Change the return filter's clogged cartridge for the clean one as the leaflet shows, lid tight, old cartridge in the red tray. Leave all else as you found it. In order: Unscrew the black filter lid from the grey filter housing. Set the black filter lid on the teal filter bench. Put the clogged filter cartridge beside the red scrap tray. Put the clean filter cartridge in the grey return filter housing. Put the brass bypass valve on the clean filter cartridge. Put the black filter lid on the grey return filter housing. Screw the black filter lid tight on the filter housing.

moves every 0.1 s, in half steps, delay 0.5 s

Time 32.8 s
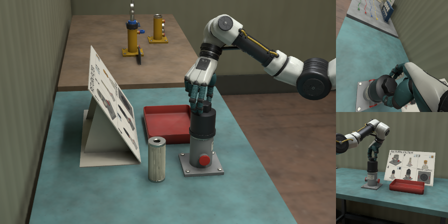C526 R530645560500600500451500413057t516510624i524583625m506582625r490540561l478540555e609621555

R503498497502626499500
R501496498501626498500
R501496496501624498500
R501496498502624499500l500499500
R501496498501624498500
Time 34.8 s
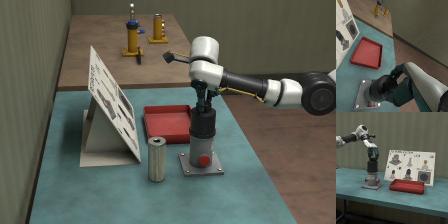C526 R530645560500600500528500596038t515522624i524574625m506574625r490540563l479540556e600618521

R503494497501386502500t502530490r500501498l500501498
R501494498500386500500
R501492498500386500500t502529491i498485496m500485495r499501499l500501499
R501492498500386500500
R501492498501386502500
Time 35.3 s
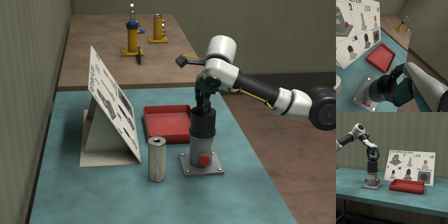C526 R530645560501600499477501597037t516521624i524573625m506574625r490540558l479540553e606628521

R501492498500386500500r500501499
R501492498500384500500
R499490498498384501500
R499490498498386501500
R499490498498386501500
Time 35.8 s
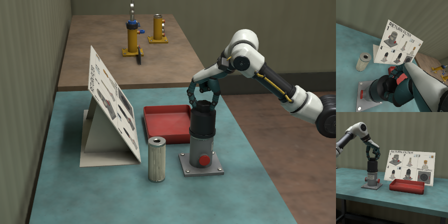C526 R530645560501600500412501547038t516521624i524573625m506573625r490542557l478542551e617639533

R499490498498386501500
R499488498498398499500t500530491i499486497m500487496
R501488498498412499500
R499488498498420501500
R503492497498432501500
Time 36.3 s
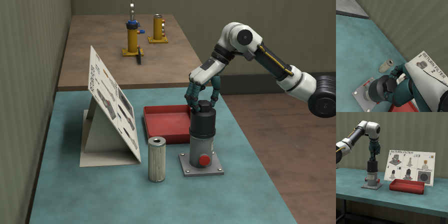C526 R531645560500600501415501447038t516520624i524572625m506573625r490543556l478542551e618633552

R503492497500446500500t501529492
R505492496500462500500t501528492i498487497
R505492496500478500500
Rt501527492
Rt502527492
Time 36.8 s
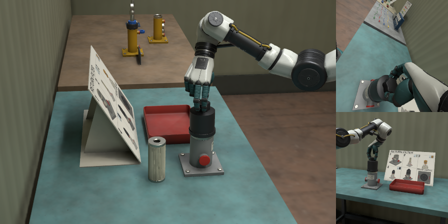C526 R530644560500600500477500403038t515520624i524572625m506573626r490543556l478542551e604614554

hold
Rt502528492
R505488496500510500500
R505478496500520500500
R506470498502530499500
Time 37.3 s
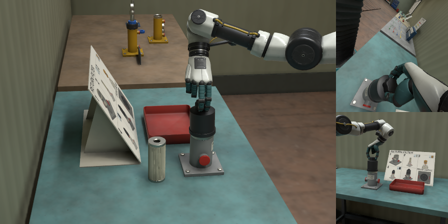C526 R530644560500600500499500400038t514520624i524572625m506573626r490543556l478542551e597597550

R506462498500534500500
R505446496500536500500
R505430496501536502500
R501422487501534502500
R498428478500532500500
R489446449500528500500
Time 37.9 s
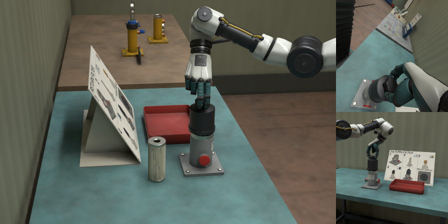C526 R530641560500600500488500401038t514520624i524572625m506573626r490543556l478542551e600604552

R482468422500524500500
R477500398500518500500
R476524395500514500500
R477550400500512500500
R478564411500512500500
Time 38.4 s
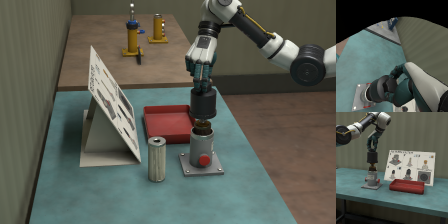C526 R530629559500600500463500407038t514520624i524572625m506573626r490543556l478542551e603610555

R481576418500512500500
R482582424500512500500t503528492i498486497
R485586425501512502500
R485586427501512502500
R486584429501512502500
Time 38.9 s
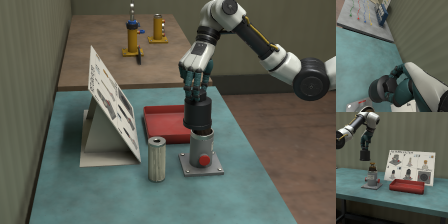C526 R524629537500600500447500415038t514520624i524572625m506573626r490543556l478542551e601617540

R486580435500510500500
R489566447501508502500
R493548460501506502500
R495526474501506502500
R497514484
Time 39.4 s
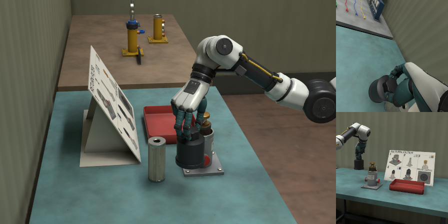C526 R519649519500600500438500421038t515520624i524573625m506573626r490543556l478542551e605626525

R500504492
hold
hold
R503502497
R503512497
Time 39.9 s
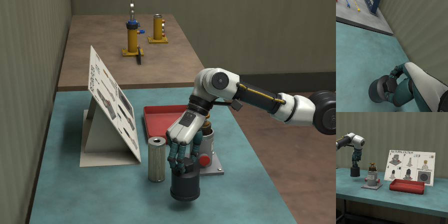C526 R516665508500600500433500426038t515520624i524573625m506573626r490543556l478542551e607629517

R504526499
R502534499
R502530499
R501520498
R501510498
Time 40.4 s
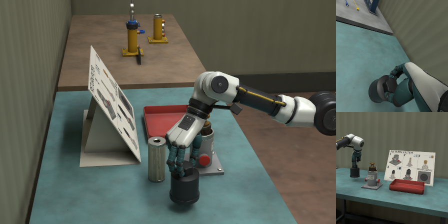C526 R516666507500600500433500426038t515520624i524573625m506573626r490543556l478542551e607629516

R501508498
hold
hold
Rt502522495i499490498m500490497
Rt501507499i500496499m500496499
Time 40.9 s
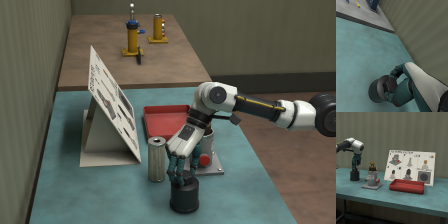C526 R516674507500600500433500426038t515520624i524573625m506573626r490543556l478542551e608631517

Rt500499500i500501500m500501500
R504500499t500497500i500503500m500503500
Rt500496500i500505500m500505500
Rt500489500i499513500m500512500r500500503l501498502
Rt500491500i500509500m500509500r500499504l501497503
Rt500495500i500505500m500505500r500498507l501498506
R501494498t500497500i500503500m500503500r500499504
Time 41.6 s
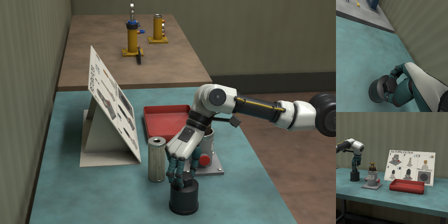C526 R516675507500600500433500426039t515519624i524573625m506574626r490543556l478542551e608630517

R501486498500504500500r500500503l500500503
R502472499500510500500r500500502l500500502
R506450507500520500500r500500502l500500502
R509434518500530500500r500500502
R512426536500536500500
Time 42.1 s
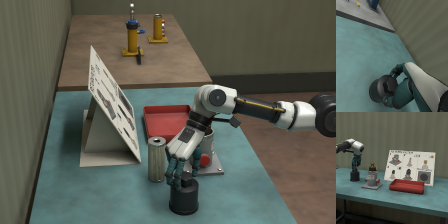C526 R516675507500600500433500426062t515509624i524585625m506585626r490541560l479539555e608631517

R515430552500540500500r500499501
R518438563502540499500
R522444569502540499500
R522446571500538500500
R523452572500538500500
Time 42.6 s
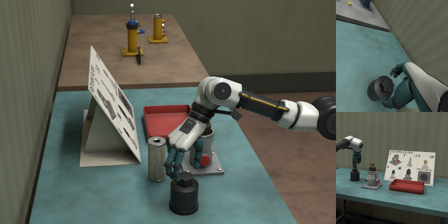C526 R516669508500600500426500432066t515507624i524587625m506587626r490541565l479539559e610633516

R522458575500540500500
R522466577502540499500
R523472579502538499500
R524478583500538500500
R524482585500540500500
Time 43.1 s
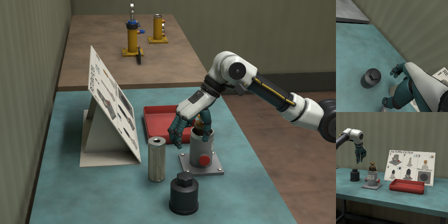C526 R521653524500600500407500463066t515507624i524587625m506587626r490540566l479539559e613636520

R526488582500538500500
R522490569502532499500
R517494553501526498500
R512494534500516500500
R507496519500510500500
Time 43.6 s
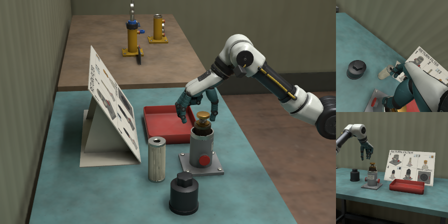C526 R526646543500600500400500495066t515507624i524587625m506587626r490540566l479539559e615638529

R504496507
R502496501
hold
hold
R501508498
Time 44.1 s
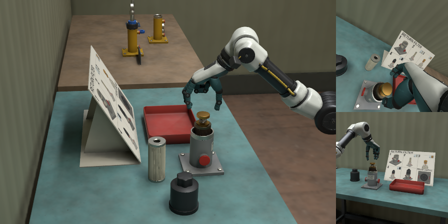C526 R530644558500600500402500519066t515507624i524587625m506587626r490540566l479539559e618639538

R501522498
R504544499
R504558499
R504562501
R504552499t500506500i500494500m500494500
R502534499t500512500i500488500m500488500
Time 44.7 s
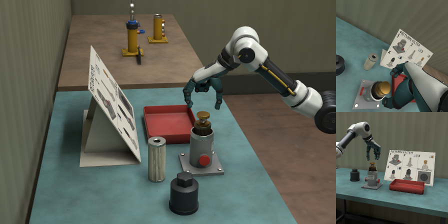C526 R530645560500600500402500522066t515507624i524587625m506587626r490540566l479539559e618640539

R501520498t500512500i500488500m500488500
R501506498t500506500i500497500m500497500
Rt501508499i499497500m500497499r500500499
Rt502522496i499490498m500491497r500500497l500501498
Rt503533491i498483497m500484495l501500497
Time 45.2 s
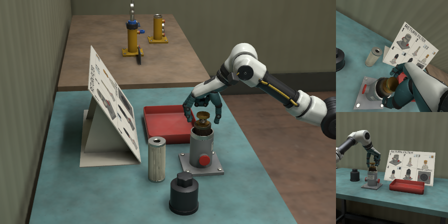C526 R531658561500600500402500521063t515508624i524586625m506586626r490540566l479539559e624644539

Ri499483496r500500497l501501497
R501492498t504535489i498480495m500482494r500500497l501501498
R501482498i498480496r500500497l500500498
R501464498t504533490m500483495r500500497l500500498
R502442499t503531491i498482497m500484496r500501497l500500498
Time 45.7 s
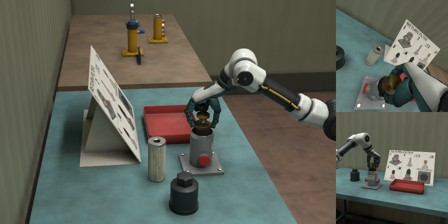C526 R531661561500600500402500522046t515517624i523578626m506577625r490540565l479539559e625645539

R502420499t503529492i498483497m500486496l500501498
R501398498t502526493i499485497m500487496r500501498l500501498
R501386498t502523494i499486497m500488496r500501498l500501498
R502386499t502521495i499487497m500489497
R499406511t502521496i498488498m499490498r499501499
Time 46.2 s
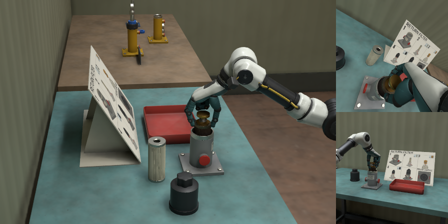C526 R531659560500600500402500521043t515518624i524577625m506575625r490540560l479540554e624644539

R494430531i498489498r499501499
R488464558t502523495i498488498m500490497r500502499
R481492585
R476518598t502524495r500501500
R475536601t503526494i499487497m500489496
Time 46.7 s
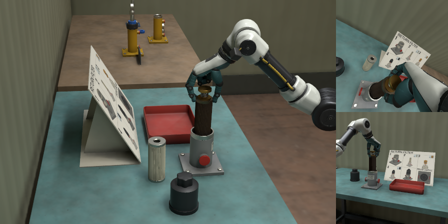C526 R531639561500600500402500522043t515517624i524576625m506575625r490541557l478541552e615636540

R476550596i499486498
R477556592t503527494
R479560587m499488497
R480560583
R483554570
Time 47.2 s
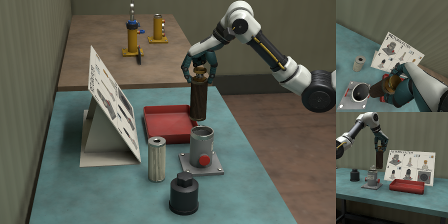C526 R527630576501600500402501521044t515517624i524576625m506575625r490543556l478542551e612627551

R486540554t502525494i498486497m500489497
R494524535
R497512520t502524495i498487497
R500502506
R500498500
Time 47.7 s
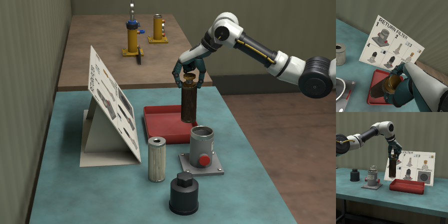C526 R521643596501600499402501521043t515517624i525576626m506575625r490543556l478542551e612621561

hold
hold
hold
Rt502525494i499487498
hold
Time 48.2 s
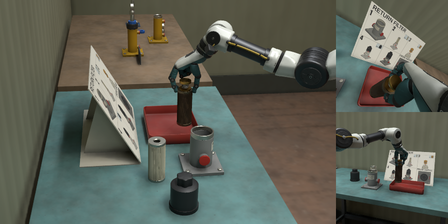C526 R518652608500600500402500521043t515517624i524576625m506575625r490543556l478542551e610615563

hold
R505492496
hold
hold
hold
R503504497
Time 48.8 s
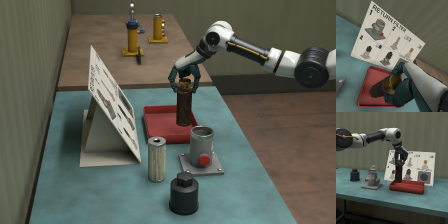C526 R518652608500600500402500521043t515517624i524576626m506575625r490543556l478542551e610615562

R503518497
R503538497
R503548497
R503544497
R503530497
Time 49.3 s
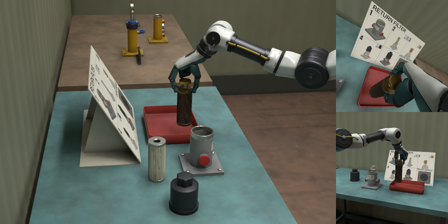C526 R518652608500600500402500521043t515517624i524576626m506575625r490543556l478542551e610615563

R503516497
R503508497
R503502497
hold
hold
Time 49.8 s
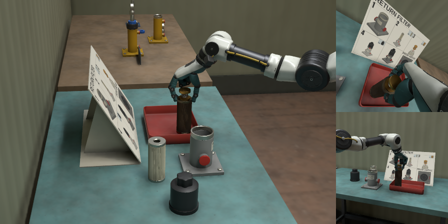C526 R518660608500600500402500521043t515517624i524576626m506575625r490543556l478542551e610617562

Rt502518496i498490498m500492498
Rt501506499i499496499m500497499
Rt500499500i500501500m500501500
Rt500498500i501504500m500503500
Rt500496500i501505500m500505500
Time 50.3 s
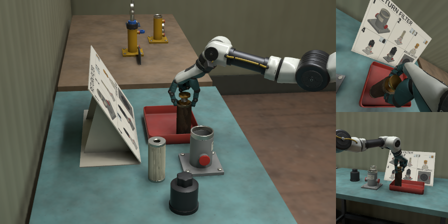C526 R518665608500600500402500521043t515517624i524576626m506575625r490543556l478542551e610617561

Rt500488500i500512500m500514500r500498503l500500503
Ri499509500m500511500r500499503l500499503
R503494497t500494500r500498506l501498506
Rm501501500r500499504
R503490497t501501500l500500503
R503478497r500500502l500500502
R503458497t500501500r500500502
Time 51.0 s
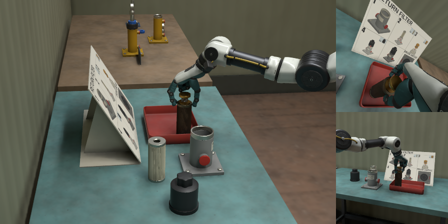C526 R518665608500600500402500521058t515510624i525583626m506582626r490543557l478541552e610617561

R503432497r500500502
R502422491r500500502l501500501
R497430474
R487452448r500499501
R476476415
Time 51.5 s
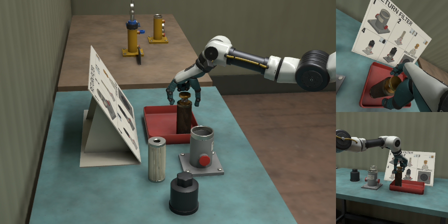C526 R518664607500600500402500521069t515505624i523589625m507589626r490541562l478540558e610617561

R467492393
R464502381
R463506380
R463506380
R464508381
